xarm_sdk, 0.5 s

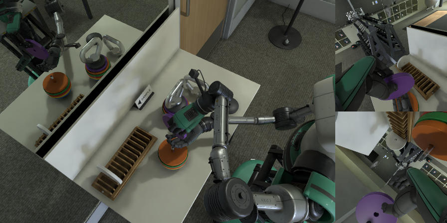R 522 184 255, 26 57 78, 33 71 -62, 49, tips 15 15 124, 21 79 125, 4 79 125, -12 80 121, -28 82 110. L 513 193 367, 38 0 -92, -26 -96 -11, 8, tips 15 -34 124, 20 -57 126, 4 -57 125, -13 -56 122, -27 -55 109. Base. Camera 264 560 1240, 29 -39 -87, -84 -55 -4
right.set_servo_cartesian([522.5, 184.5, 254.6, -38.4, -0.2, -24.6])
right.set_gripper_position(436)
right.move_thumb(14.6, 14.7, 124.0)
right.move_index(20.7, 78.7, 125.4)
right.move_middle(4.1, 79.2, 125.5)
right.move_ring(-12.4, 79.6, 121.4)
right.move_little(-27.8, 81.8, 109.6)
left.set_servo_cartesian([513.2, 193.4, 367.2, -173.3, -21.4, -17.4])
left.set_gripper_position(68)
left.move_thumb(14.7, -34.1, 124.0)
left.move_index(19.9, -57.1, 125.5)
left.move_middle(3.6, -56.5, 125.0)
left.move_ring(-12.5, -55.8, 121.6)
left.move_little(-27.2, -55.4, 108.7)
base.move(0.0, 0.0, 0.0)

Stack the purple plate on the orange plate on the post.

right.set_servo_cartesian([527.8, 180.7, 264.0, -36.8, -9.3, -22.0])
right.set_gripper_position(156)
right.move_thumb(14.7, 30.4, 124.0)
right.move_index(20.7, 61.0, 125.4)
right.move_middle(4.2, 61.1, 125.6)
right.move_ring(-12.4, 62.0, 121.5)
right.move_little(-27.9, 67.2, 108.7)
left.set_servo_cartesian([512.3, 193.0, 358.6, -173.2, -21.5, -17.4])
left.set_gripper_position(0)
left.move_thumb(14.2, -68.3, 107.0)
left.move_index(19.7, -37.8, 117.4)
left.move_middle(4.7, -48.9, 120.3)
left.move_ring(-12.0, -52.5, 120.4)
left.move_little(-27.1, -55.3, 108.8)
base.move(0.2, 0.1, 0.0)
